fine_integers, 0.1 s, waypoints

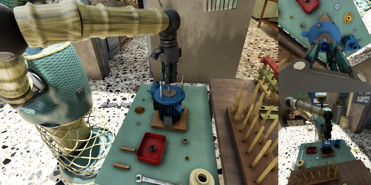R 714 80 248, 0 0 -100, -65 76 0, 23. Camera 891 -493 597, -42 71 -57, 89 43 -13
71443,8002,24780,10885,-29434,39,2293

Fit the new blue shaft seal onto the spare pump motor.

71442,7996,23980,10857,-29400,-77,1742
